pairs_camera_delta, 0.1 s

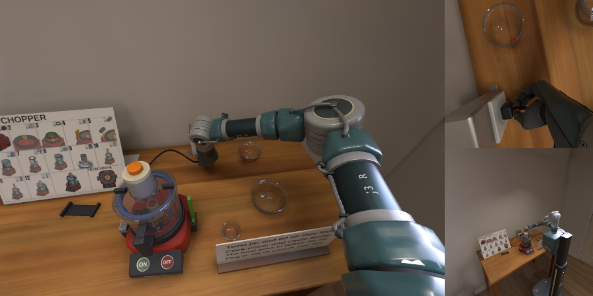R -86 18 721, -50 -1 86, 56 76 33, 2, tips 14 42 122, 23 59 125, 6 58 125, -10 40 64, -21 39 58. Base. Camera 556, 0 -75 -66

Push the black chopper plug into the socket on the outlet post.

position x=-2 y=-10 z=+11 rotation rx=+0.9 ry=+0.0 rz=+0.3 grip=+5 thumb thumb_x=+1 thumb_y=-6 thumb_z=+2 index index_x=+1 index_y=+1 index_z=+0 middle middle_x=+1 middle_y=-1 middle_z=+0 ring ring_x=+0 ring_y=+0 ring_z=-1 little little_x=+0 little_y=+0 little_z=+0 | base forward=+0 left=+0 turn_left=+0.0
